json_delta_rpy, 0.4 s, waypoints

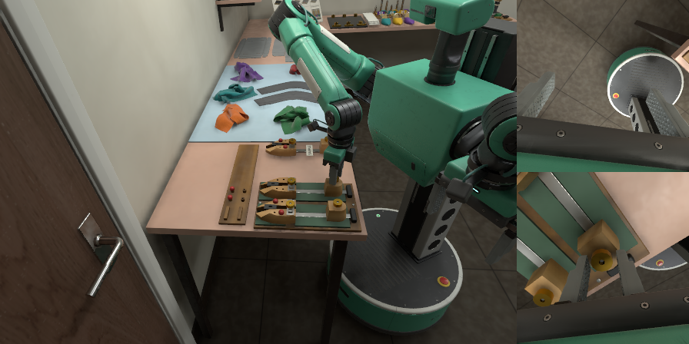R 393 26 897, 0 0 -100, -82 -57 0, 32. L 398 399 1058, 0 0 -100, 0 -100 0, 110. Base. Camera 828 599 1492, -25 -74 -63, -93 37 -7

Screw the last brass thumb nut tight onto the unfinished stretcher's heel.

{"right": {"position": {"x": 1.0, "y": -0.3, "z": 5.0}, "rotation": {"roll": 0.3, "pitch": -0.1, "yaw": 44.9}}, "left": {"position": {"x": 0.2, "y": 0.2, "z": -0.4}, "rotation": {"roll": 0.1, "pitch": 0.0, "yaw": 0.0}}, "base": {"forward": 0.5, "left": -0.2, "turn_left": 0.0}}
